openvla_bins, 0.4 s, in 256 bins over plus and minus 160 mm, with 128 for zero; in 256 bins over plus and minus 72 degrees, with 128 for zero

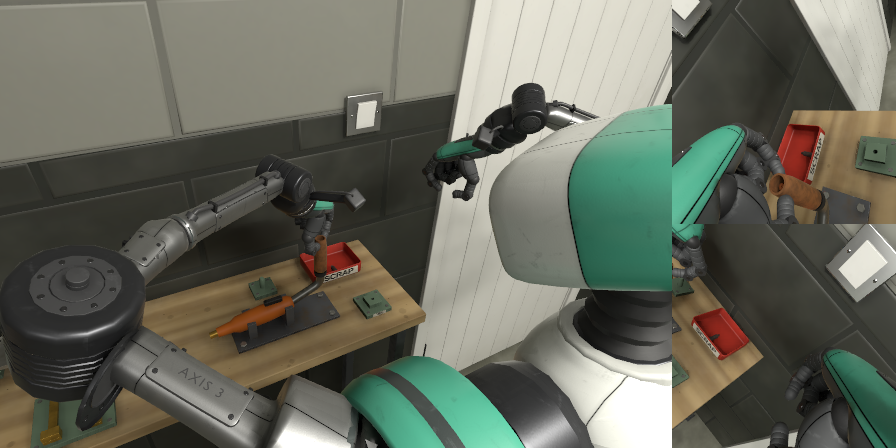R 216 -56 824, -1 83 56, -71 -40 58, 13, tips 17 27 106, 17 66 107, 6 43 74, -10 41 66, -21 39 60. L -32 42 791, -2 82 57, -31 53 -79, 8, tips 15 -31 107, 18 -64 109, 6 -45 63, -10 -43 56, -22 -42 51. Base. Camera 639, 1 -83 -56

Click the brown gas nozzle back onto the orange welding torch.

128 128 128 128 128 128 34 128 128 128 128 128 128 128 128 128 128 128 128 128 128 128 128 125 128 129 128 128 0 129 128 128 128 128 128 128 128 128 128 128 128 128 128 128 128 128 128
